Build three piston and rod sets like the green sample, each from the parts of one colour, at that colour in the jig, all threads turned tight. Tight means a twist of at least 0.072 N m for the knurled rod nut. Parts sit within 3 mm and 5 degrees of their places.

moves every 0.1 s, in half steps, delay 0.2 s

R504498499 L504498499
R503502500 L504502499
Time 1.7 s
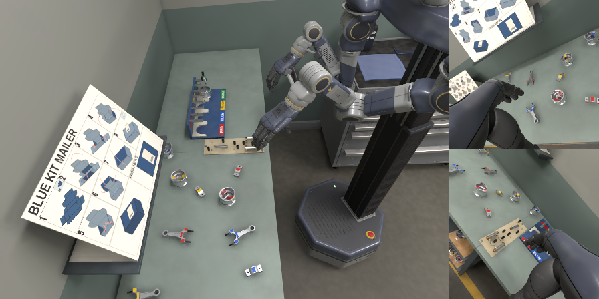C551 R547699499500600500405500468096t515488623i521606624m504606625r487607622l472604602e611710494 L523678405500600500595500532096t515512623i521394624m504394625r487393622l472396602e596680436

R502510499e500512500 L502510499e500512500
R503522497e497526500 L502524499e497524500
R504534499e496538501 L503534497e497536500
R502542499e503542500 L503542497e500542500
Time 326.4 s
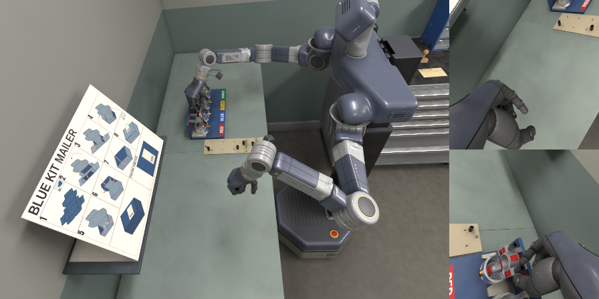C551 R447731509500600500429500430008t514531624i516563626m507545572r491541565l479540557e531699562 L500710375524597489587474457012t515473624i515435625m507457574r490460566l478461560e573687339

Rt499507499i502493499
Rt505508499i497492498
Rt507509499i495491498
Rt507505500i496494499
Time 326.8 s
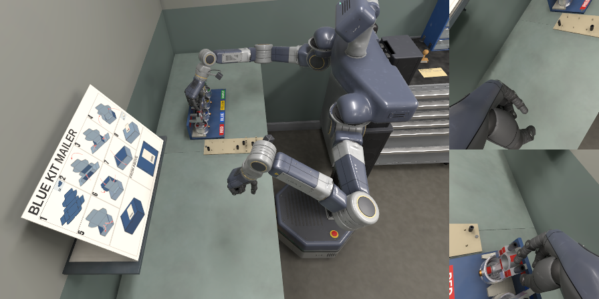C551 R447731509500600500429500430000t504537624i527557625m507545572r491541565l479540557e531699562 L500710375524597489587474457012t515473624i515435625m507457574r490460566l478461560e573687339

Ri497495499
Rt507504499i497495498
Rt508505498i497495497
Rt509505498i496495497
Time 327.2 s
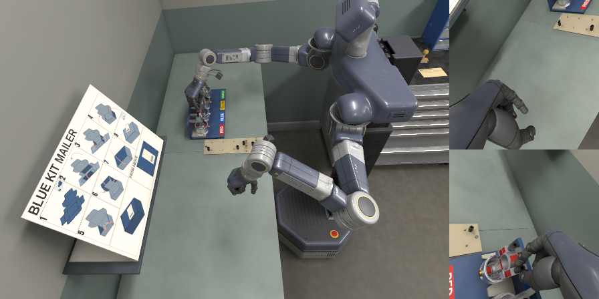C551 R447731509500600500429500430000t507539624i524555626m507545572r491541565l479540557e531699562 L500710375524597489587474457012t515473624i515435625m507457574r490460566l478461560e573687339

Rt509506498i496495497
Rt509507498i496494498
hold
Rt506508498
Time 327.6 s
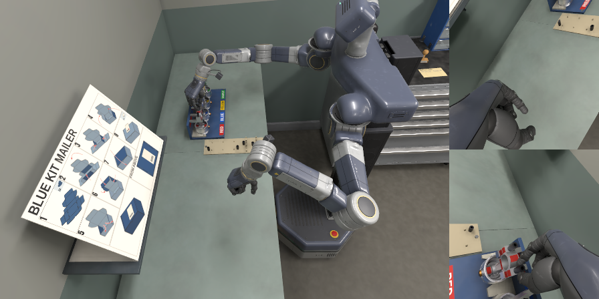C551 R447731509500600500429500430000t510536624i520557626m507545572r491541565l479540557e531699562 L500710375524597489587474457012t515473624i515435625m507457574r490460566l478461560e573687339

Rt503499500i499501500
Rt502496500i499504500
Rt502495499i499504499
Rt497497499i502503499
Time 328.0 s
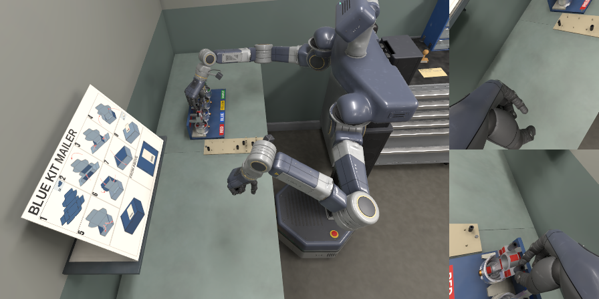C551 R447731510500600500429500430002t514535625i516559626m507545572r491541565l479540557e531699562 L500710375524597489587474457012t515473624i515435625m507457574r490460566l478461560e573687339

Rt492500500i507500500
Rt488504500i511497500
Rt489506500i510495500
Rt495507500i504494500
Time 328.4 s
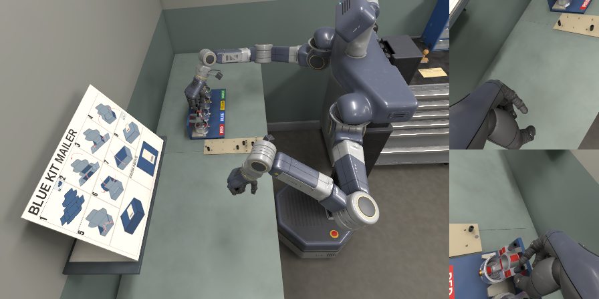C551 R447731509500600500429500430008t514531624i517562625m507545572r491541565l479540557e531699562 L500710375524597489587474457012t515473624i515435625m507457574r490460566l478461560e573687339

Rt502508499i498492499
Rt507509499i495490498
Rt509505499i496493498
hold
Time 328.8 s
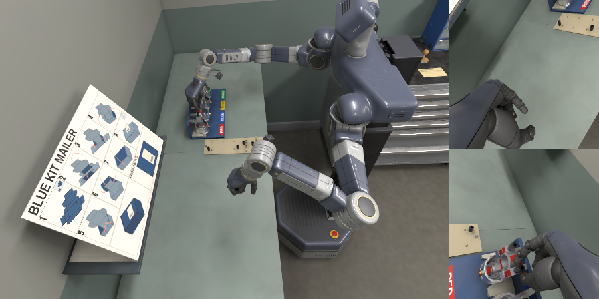C551 R447731509500600500429500430000t504538624i526556626m507545572r491541565l479540557e531699562 L500710375524597489587474457012t515473624i515435625m507457574r490460566l478461560e573687339

Ri497495498
Rt507504499i496496498
Rt508505499
Rt509505498i496495497
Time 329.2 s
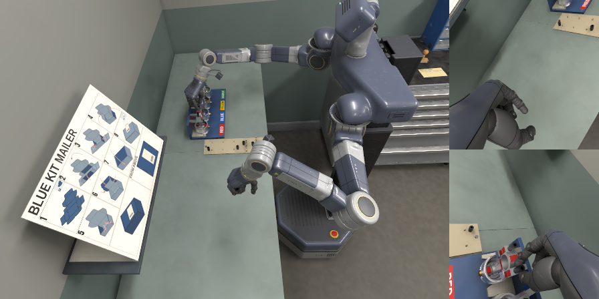C551 R447731509500600500429500430000t507539624i524554626m507545572r491541565l479540557e531699562 L500710375524597489587474457012t515473624i515435625m507457574r490460566l478461560e573687339

Rt509506498i496494497
Rt509507498
hold
Rt504500499i499500500
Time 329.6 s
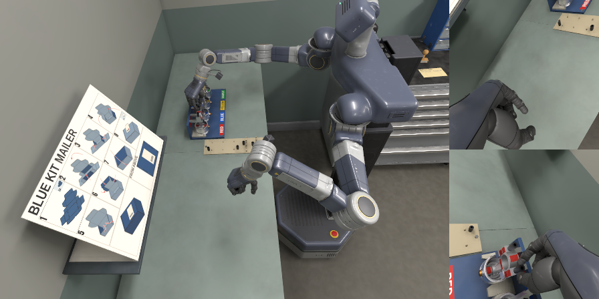C551 R447731509500600500429500430001t511536624i518558626m507545572r491541565l479540557e531699562 L500710375524597489587474457012t515473624i515435625m507457574r490460566l478461560e573687339

Rt502497499i499503500
Rt502495499i499505500
Rt499496500i501504500
Rt494499500i506501500
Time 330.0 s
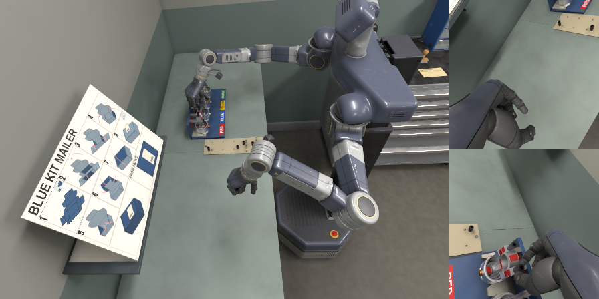C551 R447731510500600500428500430004t515534624i516560626m507545572r491541565l479540557e531699562 L500710375524597489587474457012t515473624i515435625m507457574r490460566l478461560e573687339

Rt489503500i510498500
Rt488506500i510495500
Rt493506500i506494500
Rt500507500i501493499
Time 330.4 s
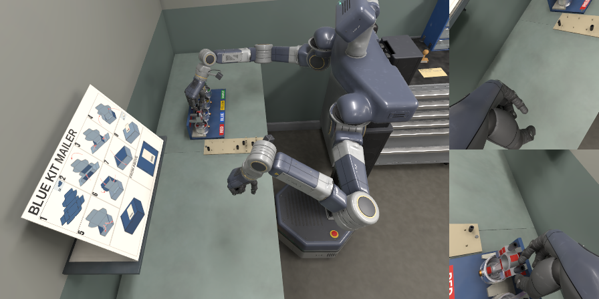C551 R447731509500600500429500430007t510531624i521562626m507545572r491541565l479540557e531699562 L500710375524597489587474457012t515473624i515435625m507457574r490460566l478461560e573687339

Rt505509499i496491498
Rt507509499i495491498
Rt507505500i496495499
hold
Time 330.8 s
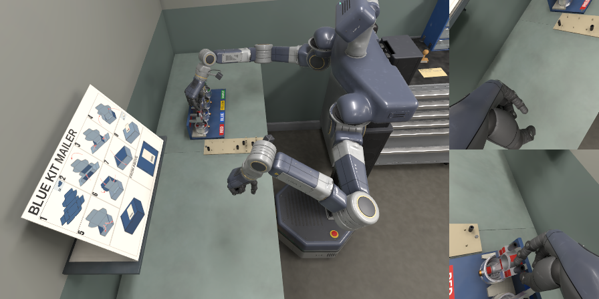C551 R447731509500600500429500430000t505539624i526554625m507545572r491541565l479540557e531699562 L500710375524597489587474457012t515473624i515435625m507457574r490460566l478461560e573687339

Rt508504499i497495498
Rt509505498i497495497
Rt509505498i496495497
Ri496494497
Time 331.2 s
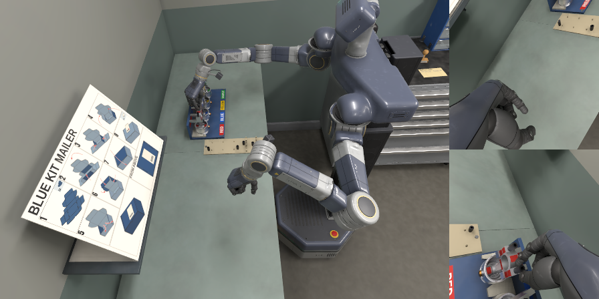C551 R447731509500600500429500430000t507538625i523555626m507545572r491541565l479540557e531699562 L500710375524597489587474457012t515473624i515435625m507457574r490460566l478461560e573687339

Rt508507498i496493498
Rt507508497
hold
Rt503498500i500502500
